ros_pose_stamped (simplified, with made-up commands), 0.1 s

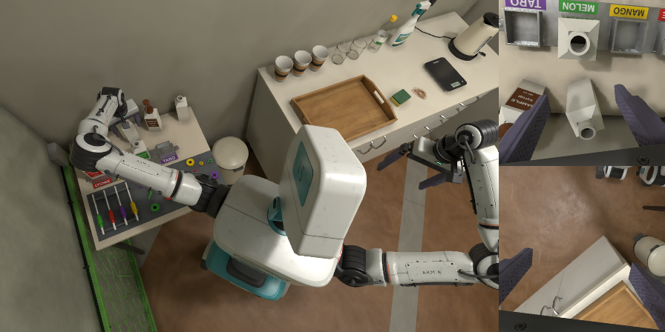R 360 -290 521, 0 0 -100, 0 100 0, 128. L 230 712 190, 4 13 -99, -89 45 2, 85. Base. Camera -139 100 1231, 40 6 -91, 41 -90 12
right_pose: {position: {x: 0.3595, y: -0.2902, z: 0.5213}, orientation: {x: 0.000, y: 1.000, z: 0.000, w: 0.000}}
right_gripper: {position: 0.1280}
left_pose: {position: {x: 0.2302, y: 0.7121, z: 0.1898}, orientation: {x: -0.521, y: 0.851, z: 0.046, w: 0.051}}
left_gripper: {position: 0.0855}
base: {forward: 0.0000, left: 0.0000, turn_left: 0.000}

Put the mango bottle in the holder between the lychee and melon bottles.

left_pose: {position: {x: 0.2497, y: 0.7429, z: 0.1920}, orientation: {x: -0.565, y: 0.818, z: 0.067, w: 0.083}}
